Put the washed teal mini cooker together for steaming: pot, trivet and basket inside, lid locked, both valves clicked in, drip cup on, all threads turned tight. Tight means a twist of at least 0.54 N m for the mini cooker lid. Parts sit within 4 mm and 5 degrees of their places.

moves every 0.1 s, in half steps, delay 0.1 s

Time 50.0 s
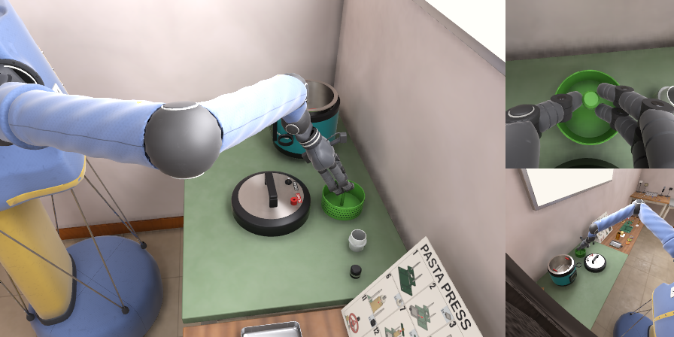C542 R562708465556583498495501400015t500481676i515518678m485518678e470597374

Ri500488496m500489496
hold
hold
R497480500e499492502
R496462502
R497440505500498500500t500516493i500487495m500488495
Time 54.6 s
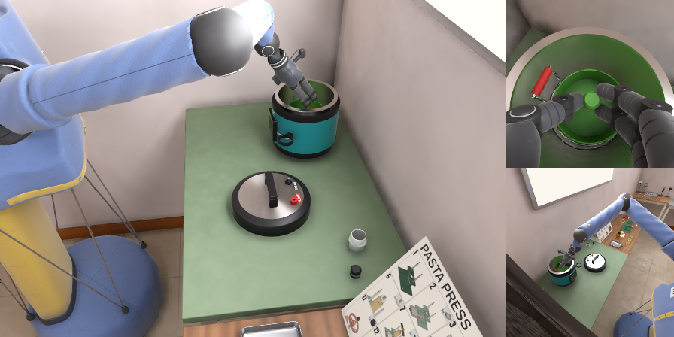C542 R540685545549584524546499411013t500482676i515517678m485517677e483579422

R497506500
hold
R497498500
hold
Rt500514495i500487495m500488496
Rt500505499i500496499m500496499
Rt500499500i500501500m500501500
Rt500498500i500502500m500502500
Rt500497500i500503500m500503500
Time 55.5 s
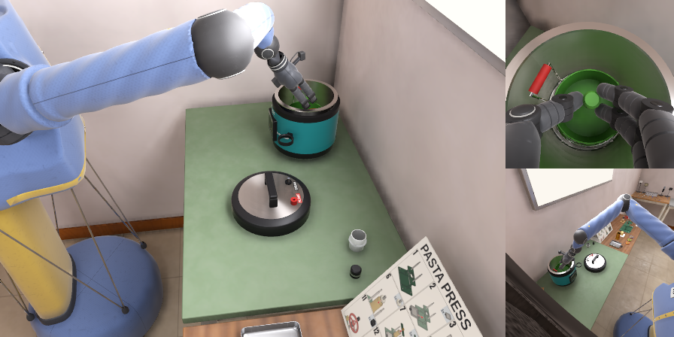C542 R540686545549584524546499411017t500480676i515519678m485519678e483580422

Rt500496500i500504500m500504500
Rt500490500i500511500m500510500
Ri500509500
Rt500494500i500506500
hold
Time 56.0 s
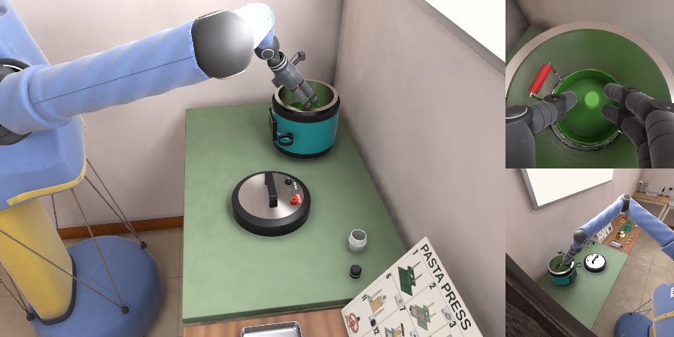C542 R540687545549584524546499411037t500470676i515529678m485529678e483580422

hold
hold
R497480500
R497462500t500497500i500503499m500503500
R496446499505510503500
R495438497510522510500i500503500e490478490
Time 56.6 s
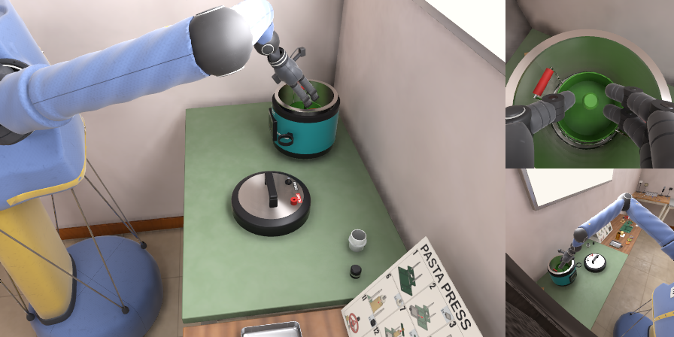C542 R540680545549584524543501410042t500467676i515531678m485531678e482577421

R491438484517534514500e488480482
R487442474522546518500
R484456464524552522500
R484470460524552522500
R484482460522552520500
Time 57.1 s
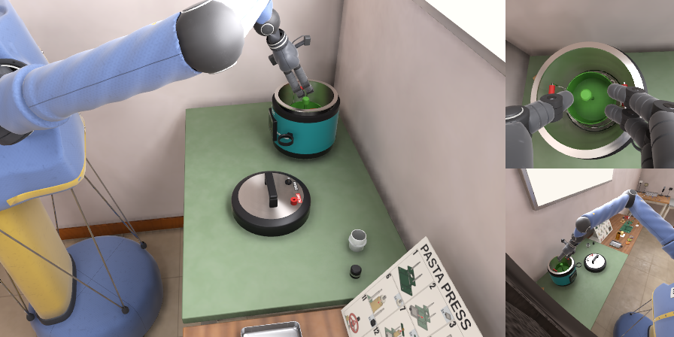C542 R536667537544587522501525403044t500466676i515533678m485532678e479574413

R483488461522554520500e496510468
R482494463521556519500
R484494464521556519500
R484498464521556519500
R485500465519554518500e495510472
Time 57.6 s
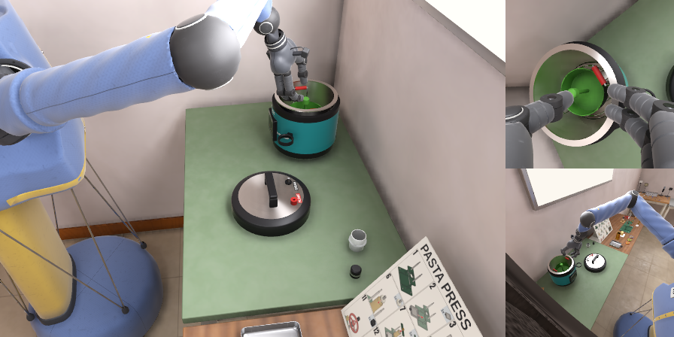C542 R532666526539590519447539425044t500466676i515533678m485532678e478577404

R486498468519554518500e486482478
R485498470519556518500e487484481
R485500470517558517500e487484481
R486504468517558517500e485484482
R486504468517556517500e490496479
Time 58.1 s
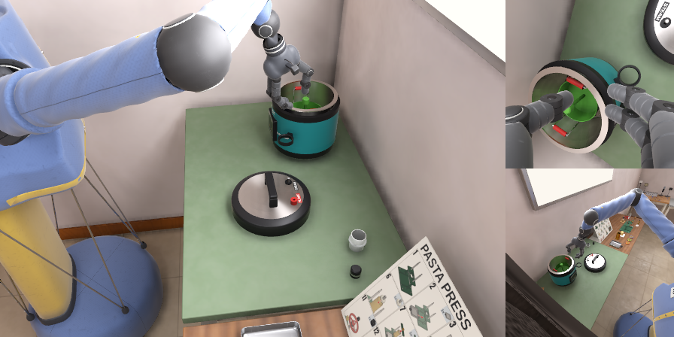C542 R529667517534593517412537471044t500466676i515533678m485532678e473572399

R487504469516556516500e495506479
R488504472515558518500e490490486
R485506472515558518500e489490488
R485504472514558515500e494504481
R486504471512558514500
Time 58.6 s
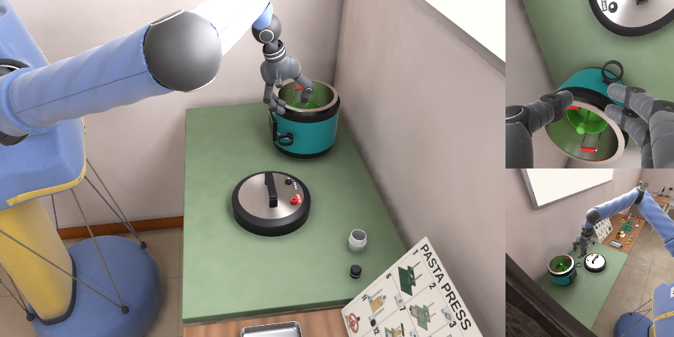C542 R525669508528595514407523528044t500466676i515533678m485532678e471571394

R489506470511558515500e494502484
R488506472511558515500e490488490
R487504474510558514500e493496485
R485506472511560512500e497512481
R486508471511560512500e497514481
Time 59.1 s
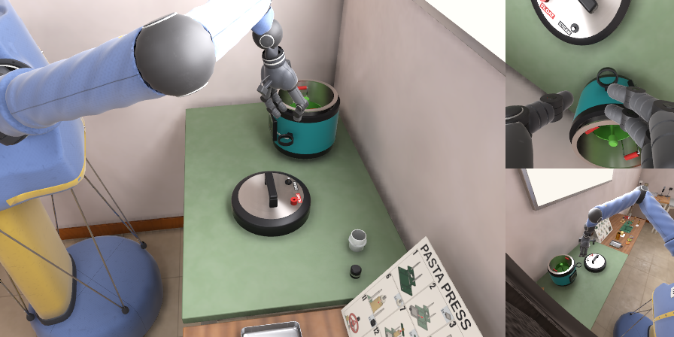C542 R522671500522597511435506576044t500466676i515533678m485532678e469571389

R488506472510560514500e489492488
R488506472508560513500e490488490
R485506472506560512500e496506485
R486508471506560512500e499518480
R487510469506560512500e499520480
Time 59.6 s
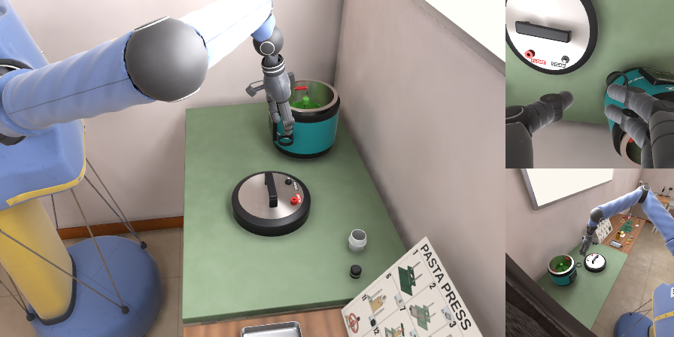C542 R519674491516598508488494599044t500466676i515533678m485532678e466571385

R487510469506560512500e493502485
R486510471505560511500e488490489
R485508470503560509500e492500487
R485512470503560509500e497516481
R485516465503562509500e499522477
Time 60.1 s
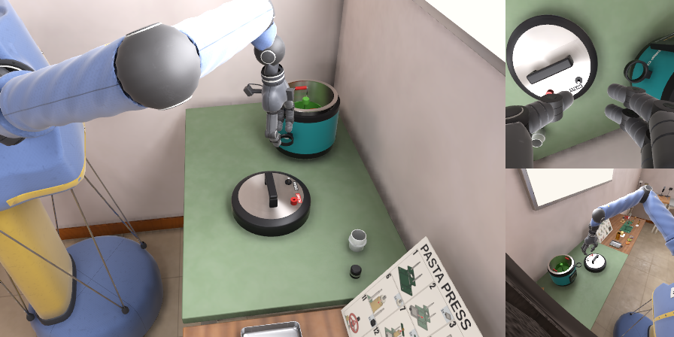C542 R515678483510599505545491589044t500466676i515533678m485532678e464571381

R486518464501562508500e499524477
R485518465501560508500e497524476
R484520464500560510500e497526476
R482526463499562509500e499528477
R482532463498560506500e498532474
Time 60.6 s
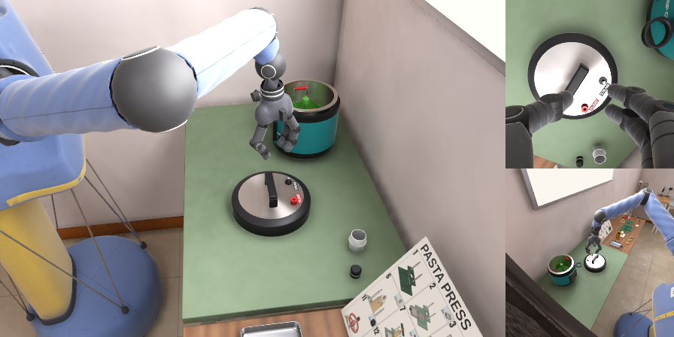C542 R512685472504600502588495548044t500466676i515533678m485532678e463577374

R485540465498554506500e500534478
R488544472498546506500e503532482
R491540484498534503500
R495530494499520502500
R497514500
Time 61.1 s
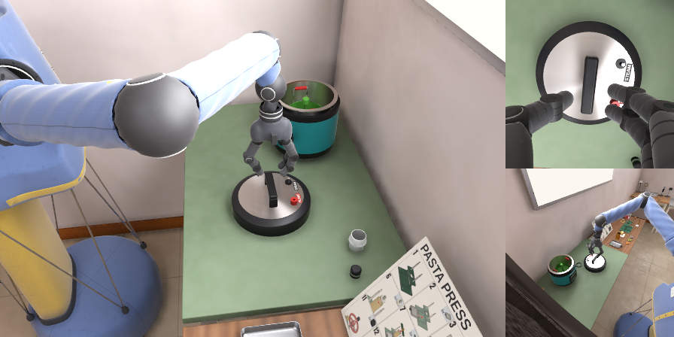C542 R509696465500600500599500512044t500466676i515533678m485532678e464584371

hold
hold
R496512502
R496528502t500503500i500497500m500497500
R496540502t500507499i500494499m500495499
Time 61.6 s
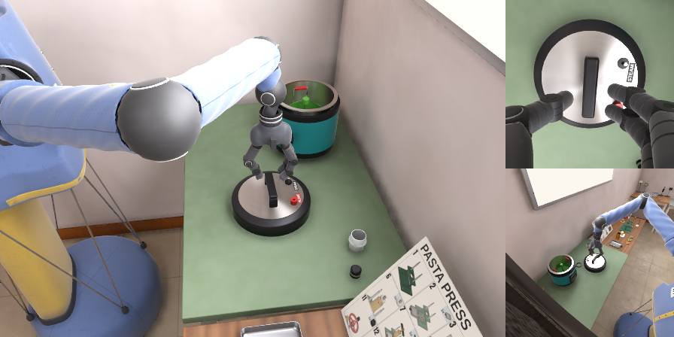C542 R509700465500600500599500512043t500467676i515532678m485532678e464586371

R496542502t500502500i500497500m500497500e509520504
R497534500t500509498i500492499m500493499
R497522500t500498501i500501501m500501501
R497512500
R497502500i500503500
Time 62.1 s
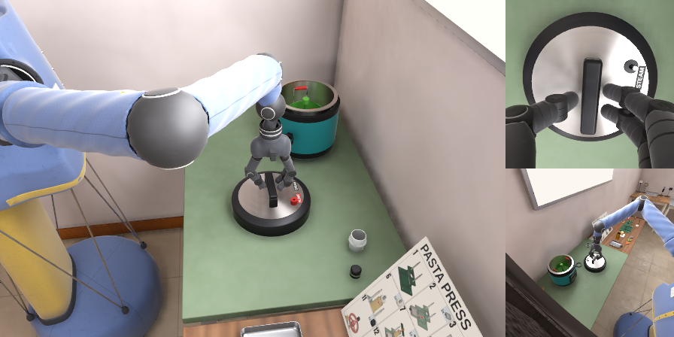C542 R509709466500600500599500512035t500471676i515528678m485528678e466590371

hold
hold
Rt500505500i500496500m500495500
hold
Rt500506500m500494500
Rt500506500i500495500m500494500
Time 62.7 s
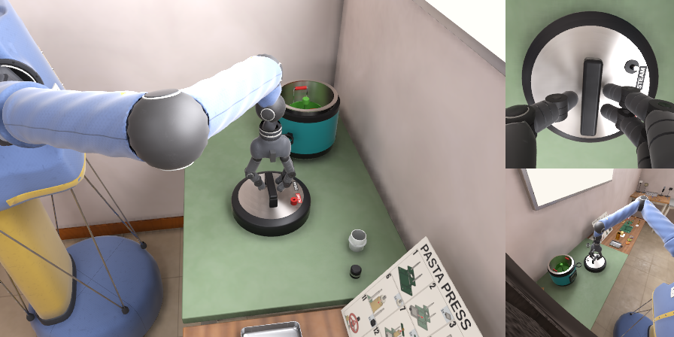C542 R509709466500600500599500512029t500474677i515526678m485525678e466590371

Rt500505500m500495500
Rt500506500i500495500m500494500
Rt500501500i500495500m500499500
Rt500507498i500496499m500494498
Rt500519492i500486495m500484494
Rt500531484i500477490m500475489
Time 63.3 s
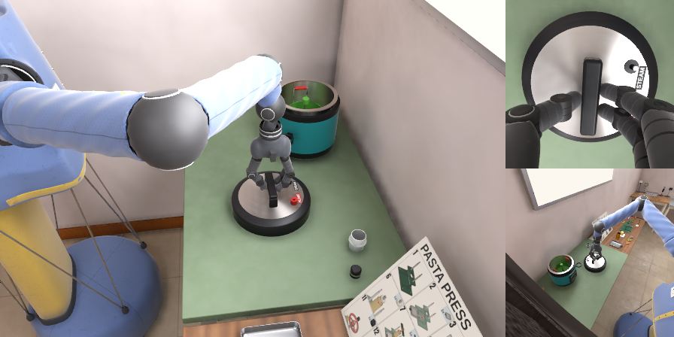C542 R509709466500600500599500512019t500480677i515521678m485521678e466590371

Rt500533482i500475489m500473488
Rt500533482i500474489m500472488
hold
Rt500532483
hold
R497492500
R497480500
R498460503500498500500
R498432503500484500500
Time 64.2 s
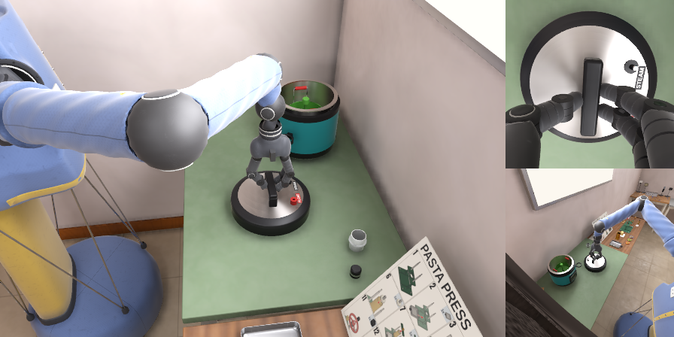C542 R509706465500600500599500513017t500481676i515521678m485520678e465589371

R498410506498468499500e486458502
R500400507498454499500e484450506
R499404512499446502500e486452510
R502416514499442502500e489458512
R504424515500440500500e490456518
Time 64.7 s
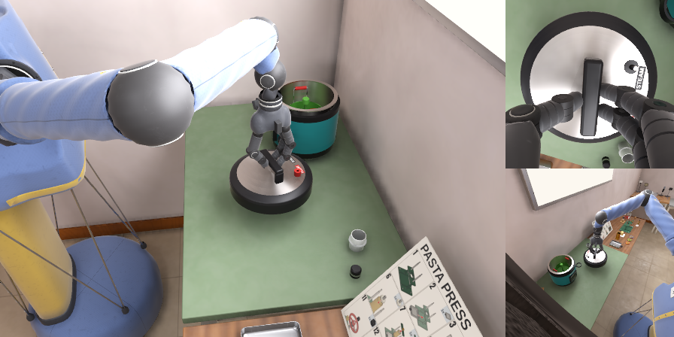C542 R509683467500600500584500553017t500481676i515521678m485520678e461576372

R503430517500440500500e482436522
R503434519498440499500e485436529
R507436522498440499500e491454528
R507442525500442500500e487448532
R506448526500442500500e485440539
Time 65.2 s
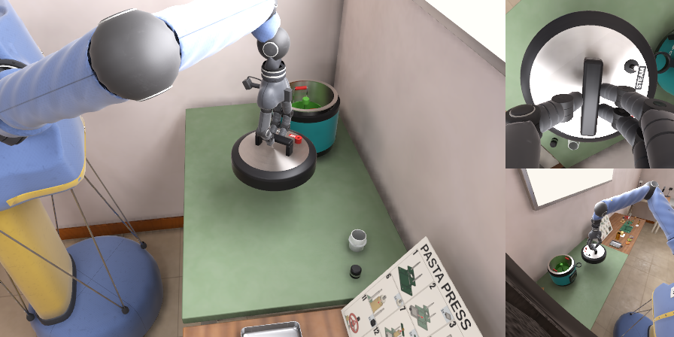C542 R511667473500600500542500591017t500481676i515521678m485520678e457560380

R508448527498442499500e490448539
R510454531500442500500e496464537
R510458534500442500500e499472536
R512460535500440500500e501474540
R512464538500440500500e503474541
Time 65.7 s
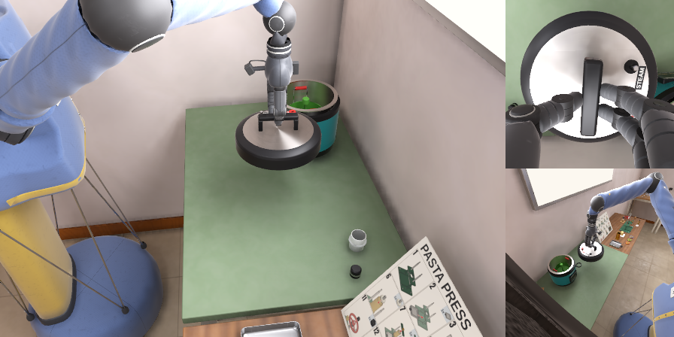C542 R515656481500600500486500599017t500481676i515521678m485520678e455549391

R513468541500440497500e503476544
R512470542500440497500e504478547
R512474542500442500500
R513478544500442500500
R514484546501442498500
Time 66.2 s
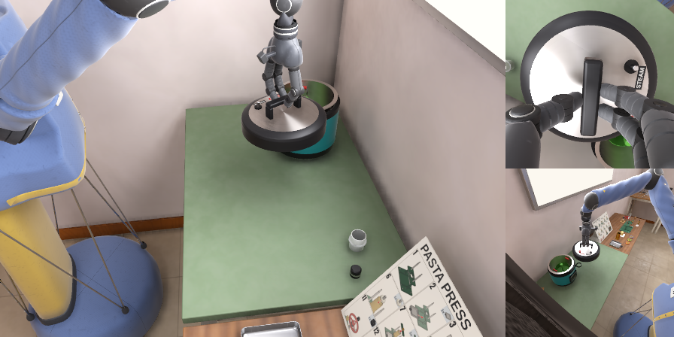C542 R520650492500600500435500576017t500481676i515521678m485520678e457542404

R516486547501440498500
R516488547500440500500
R516490547498442499500
R517492549500442497500
R516492550501440498500
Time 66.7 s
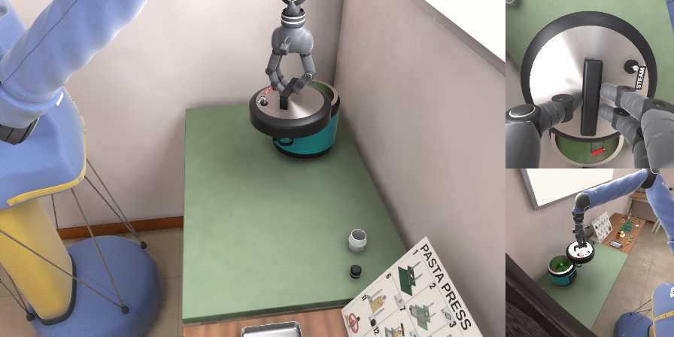C542 R525649505500600500404500528017t500481676i515521678m485520678e459539418

R516492550500440500500e517506553
R517492553500442500500e522516552
R517494556501442498500e516508557
R519496557501440498500e511504564
R519494560500440497500e514508568
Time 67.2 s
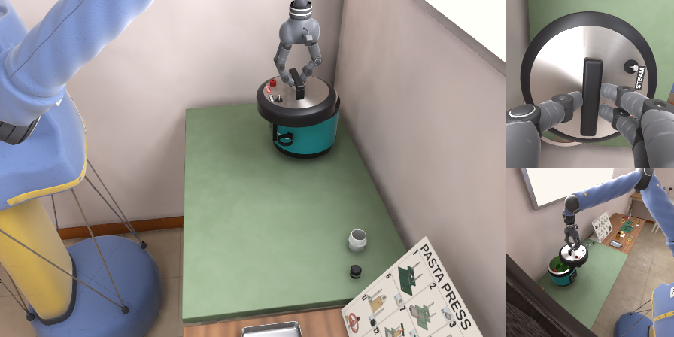C542 R531650520499600500404499472017t500481676i515521678m485520678e462540434

R521494564500440497500
R524498570501442498500e519522577
R525498576500444500500e520528583
R526504572500452500500e513524587
R521504564501464498500e512526574
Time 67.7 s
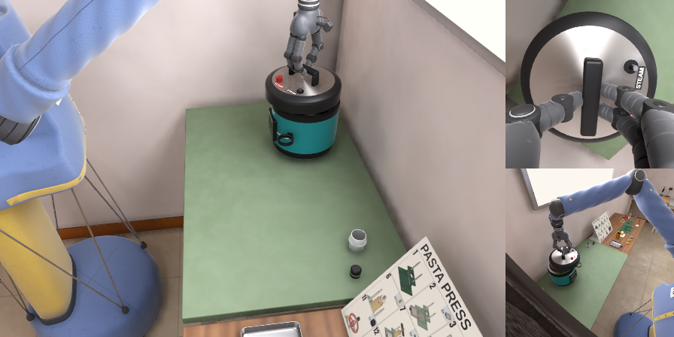C542 R539651539499600499432499427017t500481676i515521678m485520678e465543455

R513508544501478498500e518532544
R504510522501490498500e520530521
R501506506501496498500
hold
hold
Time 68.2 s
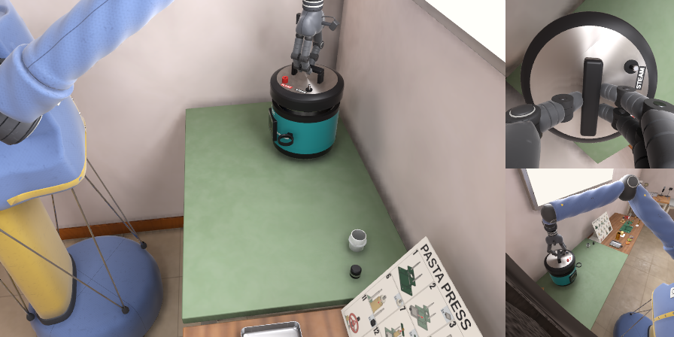C542 R541655545500600500440500420017t500481676i515521678m485520678e468548461

hold
R496492502
hold
R497498500498500499500
R497510500494498501500
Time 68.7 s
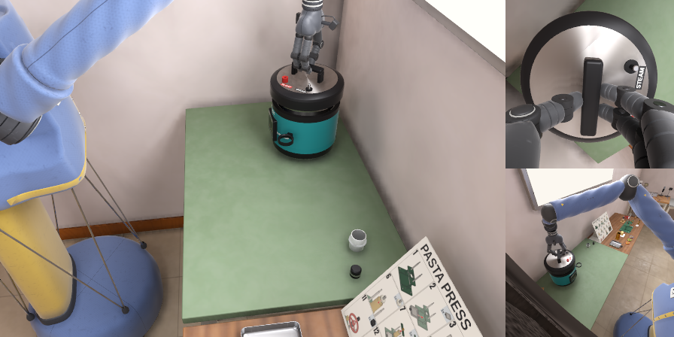C542 R541655545500600500440500420017t500481676i515521678m485520678e468548461

R498520503
R498528503
R497526500
R496518499
R496510502
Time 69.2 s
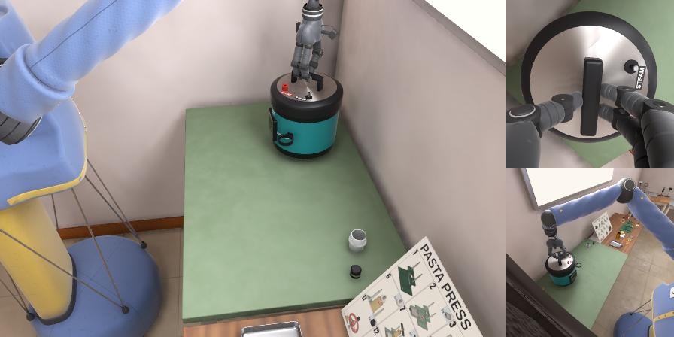C542 R541663545499600498441497419017t500481676i515521678m485520678e471552463

R496508502
R496506502
R497500500
Rt500531484i500473488
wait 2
R496496502500508500500
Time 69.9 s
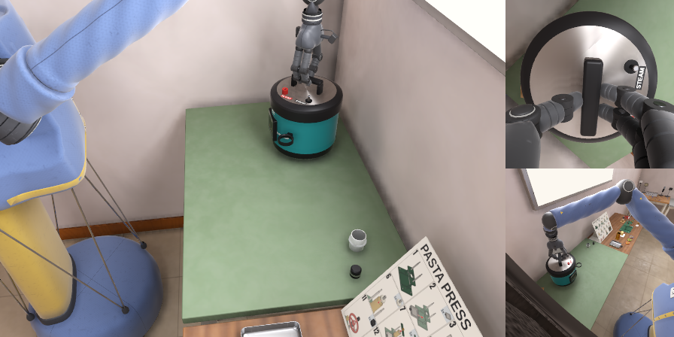C542 R541665545499600498441498419017t500481676i515521678m485520678e471553462

R496498502500516500500
R497500500500524500500
R497500500500530500500
R497502500500532500500
R496502502500530500500
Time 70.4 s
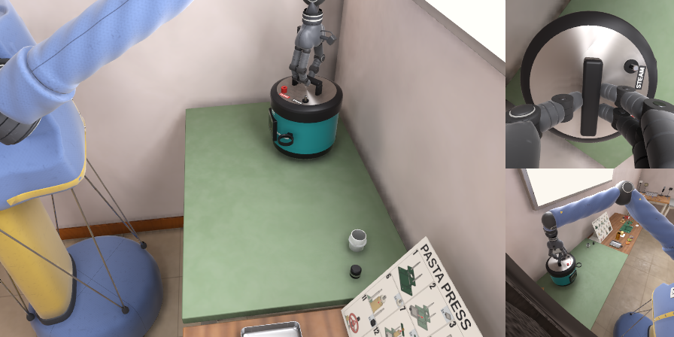C542 R541665545499600498426498432017t500481676i515520678m485520678e473556461

R496502502500530500500
R496502502498532499500
R496502502497532500500
R496502502499532502500
R496502502500532500500
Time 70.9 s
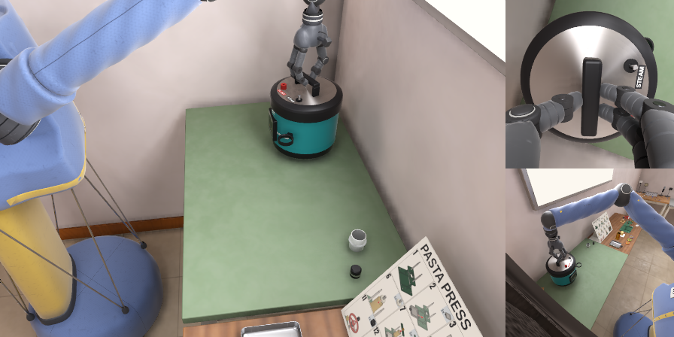C542 R541665545498600498410497456017t500481676i515520677m485521678e475559461

R494502501500532500500e508516499
R494502501500534500500
R496502502500534500500e504506505
R496502502500532500500e499496509
R496502502500532500500
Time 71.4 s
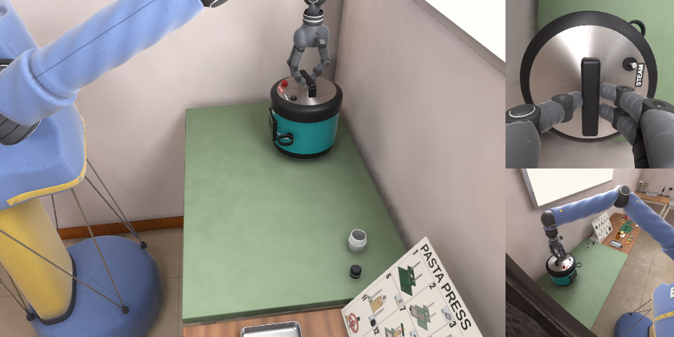C542 R541665545497600499401497484017t500481676i515519677m485521678e475559459

R496502502500528500500
R496502502500522500500
Ri500476489m500470487
hold
hold
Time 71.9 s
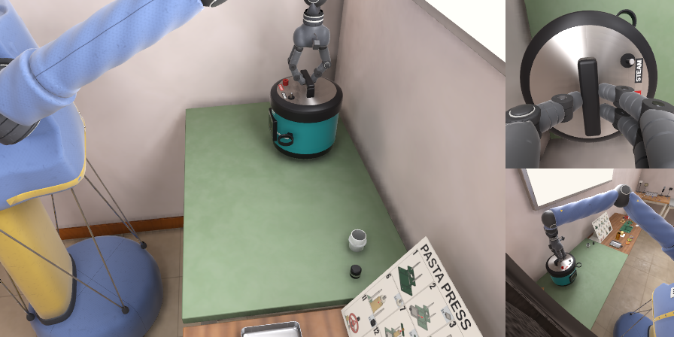C542 R541665545497600500400497499017t500481676i515518677m485522678e476560458

R496506502t500517493i500488495m500484494
Rt500501500i500499500m500499500
Rt500499500i500501500m500501500
R496506502499506502500t500498500i500503500m500502500
Rt500497500i500504500m500503500
Rt500492499i500508500m500507499
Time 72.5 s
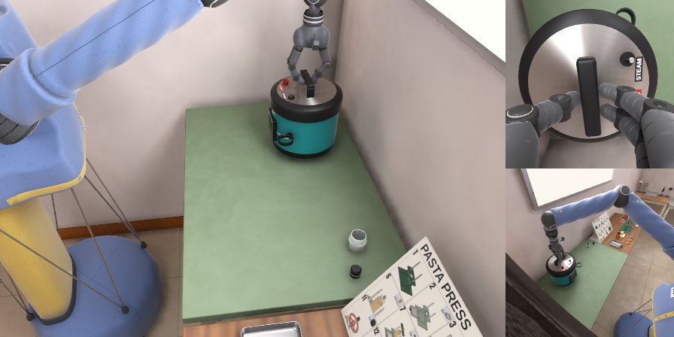C542 R541666545497600499400497501024t500477677i515522677m485525679e476561459

Rt500489499i500508500m500508499
R496496499t500493500m500504499
Ri500504501m500501500
hold
hold
hold
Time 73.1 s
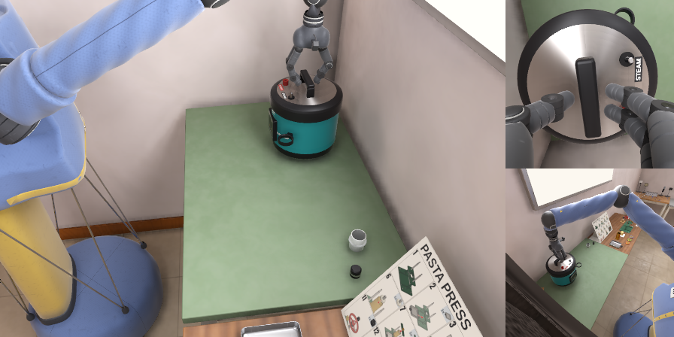C542 R541666545497600499400497502040t500468676i515530678m485531678e476561459

R497482500
R497464500498502499500t500504500i500495500m500496500
R497448505500506497500m500495500e481472521
R500442514501512498500t500504500m500495500e472460534
R504446537501524498500t500507498i500494498m500494499e479478554
R511458561501536498500t500501500i500499500m500499500e490504574
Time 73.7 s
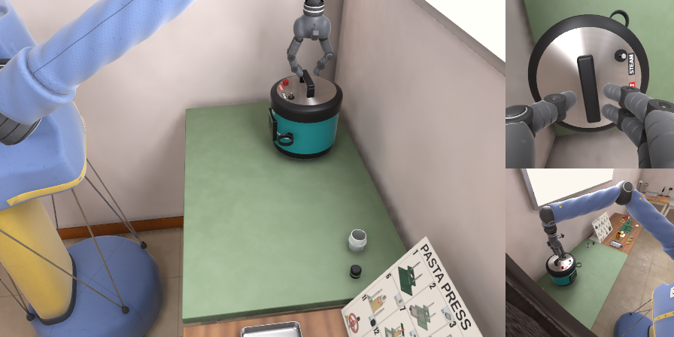C542 R542655547498600500400498509031t500472676i515526678m485526678e471553465

R515482576501548498500e490516588
R517498580501556498500e494528589
R515506576502558497500i500501500e503542580
R511508571504558498500e498538572
R510514566504558498500e498540569
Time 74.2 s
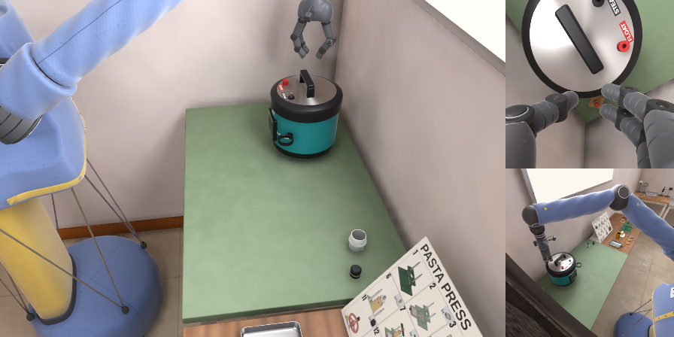C542 R547653568499600502417498556030t500473676i515525678m485525678e469559486

R511514561504558498500e502548567
R510522558504558498500e500548563
R509526557504558498500e500550559
R508530555506558499500e504556554
R509536550506558499500e502554550
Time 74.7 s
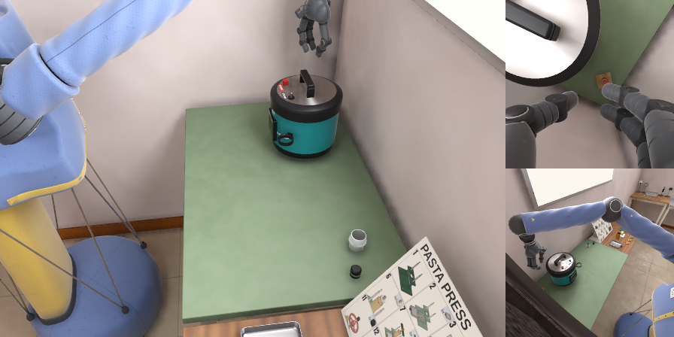C542 R551659584502600505459496591030t500473676i515525678m485525678e469570502

R508544545506558499500e502556546
R506548541506558499500e507564542
R505558538506558502500e509570536
R505566535506558502500e507566532
R504578532506558502500e508566523
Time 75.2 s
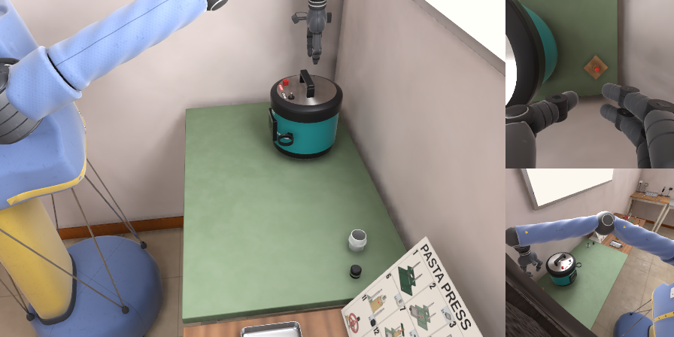C542 R554674596504600508515492599030t500473676i515525678m485525678e470585511

R501588530507556500500e516578516
R501602523506544499500e518588513
R501610516504530501500e513586516
R499598512503516500500
R497580508
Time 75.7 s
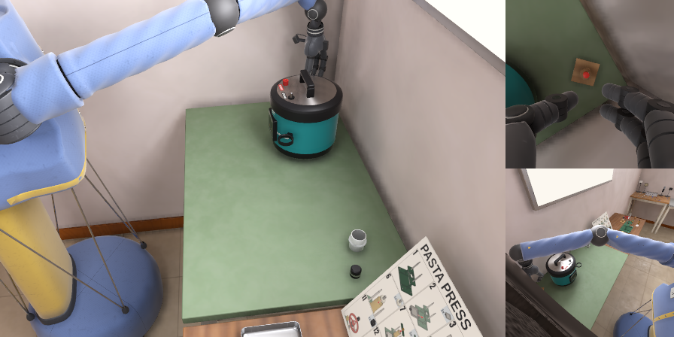C542 R555701602506599510553489584030t500473676i515525678m485526678e474604513

R496556502
R497538500
R498514499
R496504499
hold
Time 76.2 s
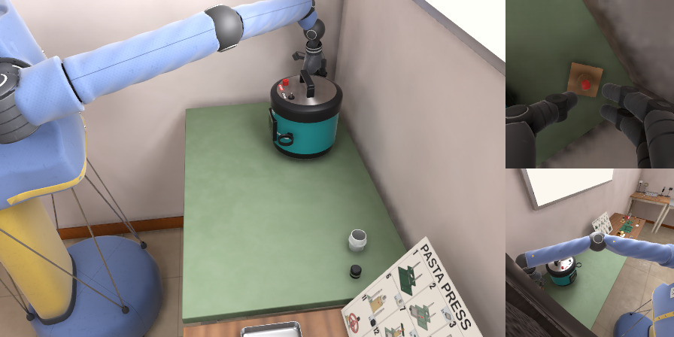C542 R556713603507599510553488584030t500473676i515525678m485526678e475610513

hold
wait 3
R494498498
hold
hold
hold
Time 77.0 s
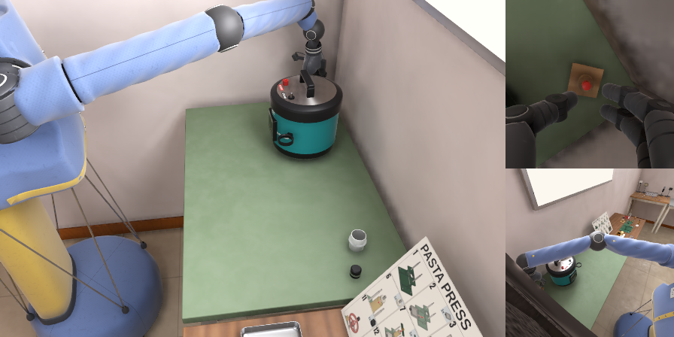C542 R555713603507599510553488584030t500473676i515525678m485526678e475610512

R497510500
R498524499t500502500i500498500m500498500
R498532499t500506499i500495499m500495499
R497532500500500500500t500502500i500498500m500498500
R496528499t500508497i500493498m500493498
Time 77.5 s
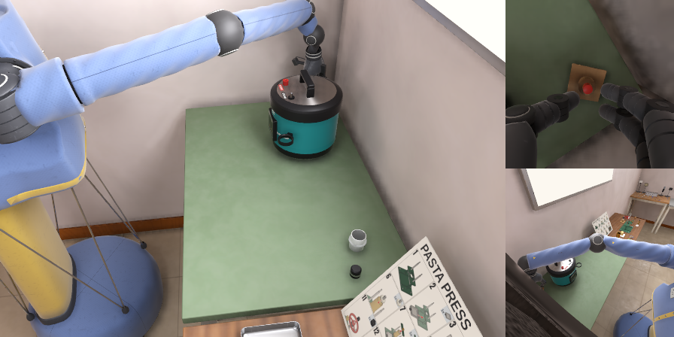C542 R555720603506599510553488584023t500477676i515522678m485523677e475614514

R496520499t500499501i500501501m500501501
R497510498m500501501
Ri500503501
hold
hold
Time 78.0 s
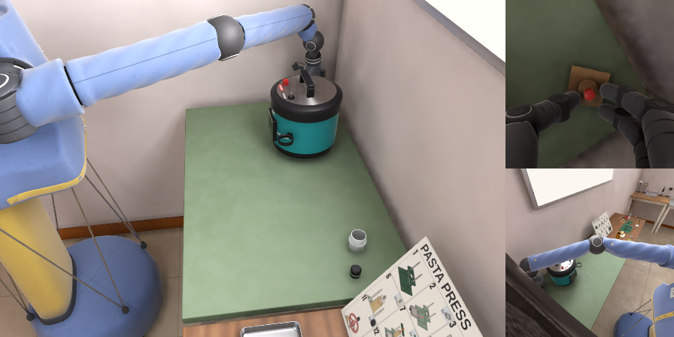C542 R555723603506599510553488584024t500476677i515523678m485522678e476616513

Rt500505500i500495500m500495500
hold
Rt500505500i500495500m500495500
Rt500505500i500495500m500494500
Rt500505500i500495500m500495500
Rt500505500i500495500m500494500
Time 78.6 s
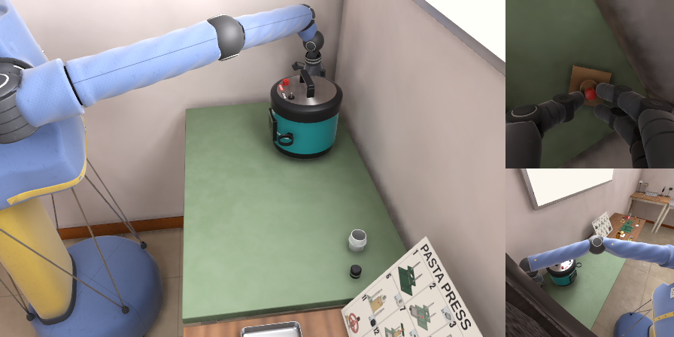C542 R555723603506599510553488584010t500483677i515516678m485515678e476616513

Rt500500499i500499500m500494500
Rt500499500m500494500
Rt500502499i500498499m500499499
Rt500506499i500496499m500499499
Rt500508498i500493498m500498498
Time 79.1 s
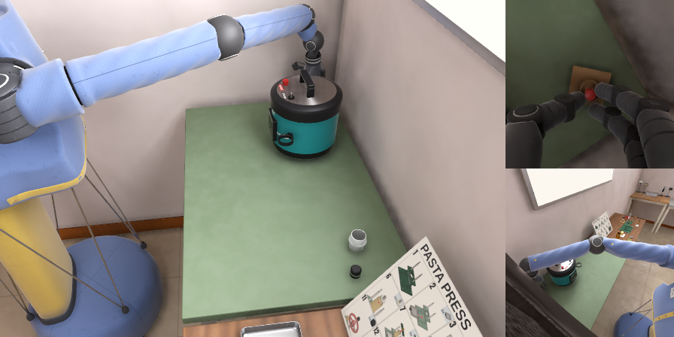C542 R555723603506599510553488584006t500484677i515516679m485509678e476616513

hold
Ri500492497
hold
Rm500499500
hold
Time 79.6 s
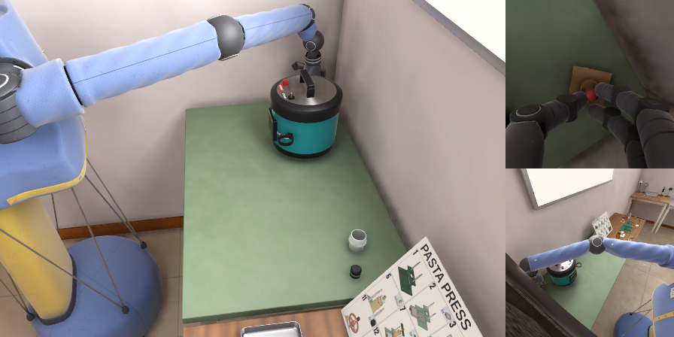C542 R555723603506599510553488584003t500486677i515516679m485507676e476616513

hold
R497486500
R497474500
R496464499
R494458498500498500500
R495442497500494500500e489472512
R495426497499492502500e488460511
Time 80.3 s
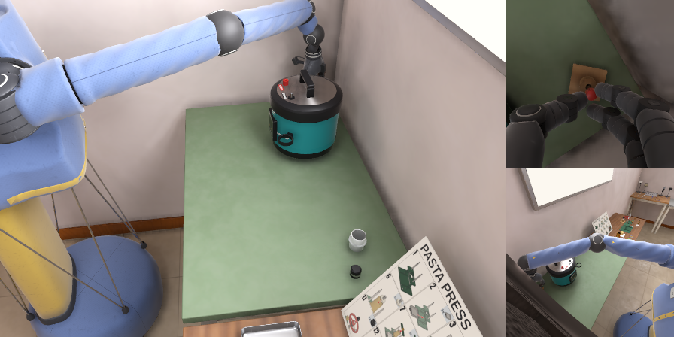C542 R555715603506599511552488585002t500486677i515516679m485507676e475609512

R493408493500488500500
R489396488500482500500
R485394480499478502500
R482394473499476502500
R475400466499476502500
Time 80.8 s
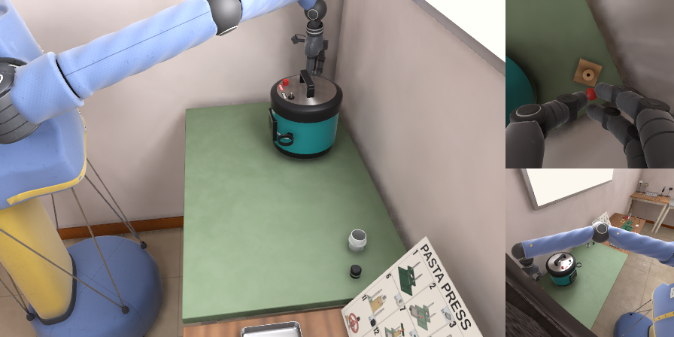C542 R553688599505599511538488592002t500486677i515516679m485507676e475590505

R471404458499474502500e496428451
R466414447500472500500
R461420436499472502500
R456432427499472502500
R451446424499474502500
